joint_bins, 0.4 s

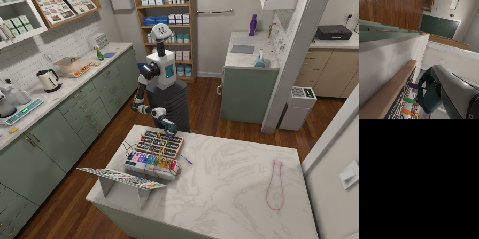R joints -17 26 126 -4 -39 -41, 443 -357 942, 64 -62 -45, 70 71 2, 0, tips 14 39 105, 19 54 110, 7 45 63, -10 43 56, -22 42 51. Torso joints 366. Base. Camera 1161 -835 1898, -57 46 -68, 69 72 -9

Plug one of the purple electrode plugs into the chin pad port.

129 125 128 128 127 124 0 128 128 128 128 128 128 128 128 128 128 128 128 128 128 128 128 128 128 128
